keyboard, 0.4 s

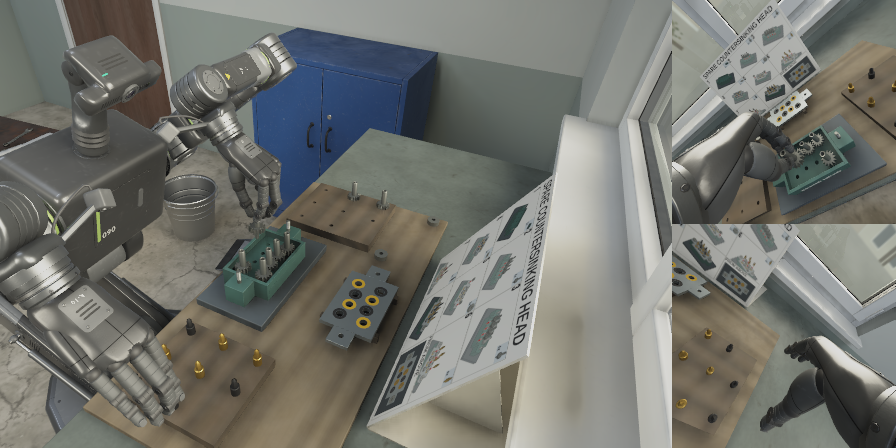R -213 468 315, 0 100 0, 90 0 -43, 96, tips 15 -12 123, 21 106 124, 4 106 125, -13 107 122, -28 104 102. L -121 475 661, 1 100 -2, -90 2 43, 4, tips 15 -37 125, 24 -55 126, 6 -57 125, -10 -41 62, -22 -40 56. Base. Camera 633, 3 60 80, 100 -5 0

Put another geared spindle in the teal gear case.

R> w1 L> a3 f33 s9 x4
